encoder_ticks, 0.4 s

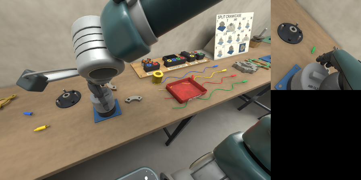R joints 169 19 -134 131 111 -39 77, 382 12 95, 0 0 -100, 97 23 0, 96, tips 15 -12 123, 21 106 124, 4 107 125, -12 107 121, -28 104 102. Torso joints 448. Base. Head -20 45. Camera 127 -29 352, 67 -24 -71, -34 -94 0
3971,2266,527,3541,3310,1604,2924,96,15,-12,123,21,106,124,4,107,125,-12,107,121,-28,104,102,448,0,0,2048,1820,2559

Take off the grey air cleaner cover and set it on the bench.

3827,2144,685,3396,3385,1146,3488,96,15,-13,123,21,105,124,4,107,125,-12,107,121,-28,104,102,448,0,0,2048,1821,2559
